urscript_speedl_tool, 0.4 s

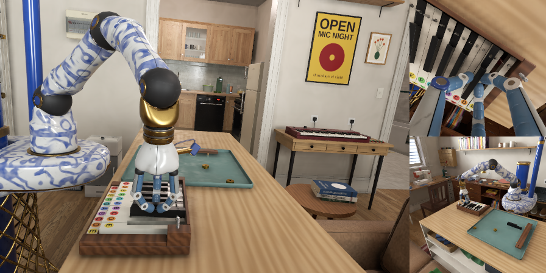R -83 276 531, -1 99 12, 12 12 -99, 12, tips 0 -17 147, 10 8 145, -10 8 144. Base. Camera 1209, 2 22 98, 100 -8 0

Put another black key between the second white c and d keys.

speedl(in_tool([-0.003, 0.005, 0.033, 0.00, 0.08, -0.02]), a=5)
rq_move(255)
set_thumb([0.000, 0.000, 0.000])
set_index([0.000, 0.000, 0.000])
set_middle([0.000, 0.000, 0.000])
set_base([0.000, 0.000, 0.000])
